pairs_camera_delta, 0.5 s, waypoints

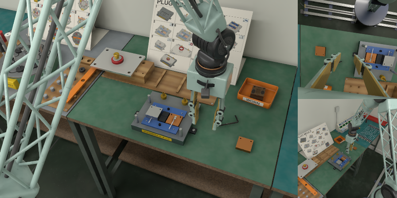R 197 72 1037, 8 69 72, -90 -26 35, 59. Base. Camera 1672, -9 -69 -72

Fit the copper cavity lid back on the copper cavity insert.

position x=+128 y=+46 z=-37 rotation rx=-0.5 ry=+0.8 rz=-0.6 | base forward=+0 left=+0 turn_left=+0.0
